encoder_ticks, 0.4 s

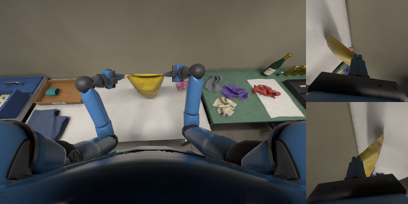R joints -1 20 121 31 -98 -88, 593 -95 364, 56 52 -65, -73 -5 -68, 2. L joints 15 12 134 41 -96 -106, 549 193 396, 72 -48 -51, 50 -15 85, 2. Torso joints 752. Base. Head 0 60. Camera 97 0 861, 50 0 -87, 0 -100 0
2038,2272,3423,2399,935,1045,2,2221,2181,3572,2512,960,837,2,752,0,0,2048,2049,2731

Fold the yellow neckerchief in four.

1969,2349,3358,2291,912,958,3,2280,2118,3626,2595,910,771,0,752,0,0,2048,2048,2731
